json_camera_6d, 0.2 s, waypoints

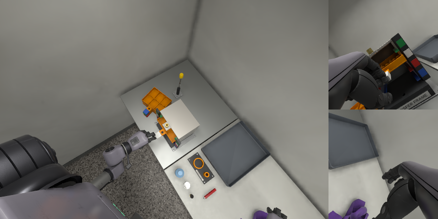R 417 467 606, 28 59 75, 58 -73 36, 96, tips 15 -12 123, 26 105 124, 5 106 125, -16 106 122, -40 102 103. L -71 167 834, 47 2 88, -69 63 35, 20, tips 15 -29 124, 22 -64 125, 5 -64 125, -11 -40 66, -27 -38 59. Base. Head 39 69. Camera 994, 0 -36 -93
{"right": {"position": [0.417, 0.467, 0.606], "rotation": [-0.766, -0.334, 0.548, 0.578, -0.732, 0.362], "gripper": 0.096, "thumb": [0.015, -0.012, 0.123], "index": [0.026, 0.105, 0.124], "middle": [0.005, 0.106, 0.125], "ring": [-0.016, 0.106, 0.122], "little": [-0.040, 0.102, 0.103]}, "left": {"position": [-0.071, 0.167, 0.834], "rotation": [0.545, 0.780, -0.308, -0.695, 0.626, 0.354], "gripper": 0.020, "thumb": [0.015, -0.029, 0.124], "index": [0.022, -0.064, 0.125], "middle": [0.005, -0.064, 0.125], "ring": [-0.011, -0.040, 0.066], "little": [-0.027, -0.038, 0.059]}, "base": [0.000, 0.000, 0.000], "head": [0.683, 1.200]}

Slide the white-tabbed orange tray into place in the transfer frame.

{"right": {"position": [0.418, 0.467, 0.606], "rotation": [-0.767, -0.335, 0.548, 0.578, -0.732, 0.362], "gripper": 0.096, "thumb": [0.015, -0.012, 0.123], "index": [0.026, 0.105, 0.124], "middle": [0.005, 0.106, 0.125], "ring": [-0.016, 0.106, 0.122], "little": [-0.040, 0.102, 0.103]}, "left": {"position": [-0.056, 0.157, 0.838], "rotation": [0.546, 0.779, -0.308, -0.694, 0.626, 0.355], "gripper": 0.020, "thumb": [0.015, -0.029, 0.124], "index": [0.022, -0.065, 0.125], "middle": [0.005, -0.065, 0.125], "ring": [-0.011, -0.040, 0.066], "little": [-0.027, -0.038, 0.059]}, "base": [0.000, 0.000, 0.000], "head": [0.680, 1.200]}
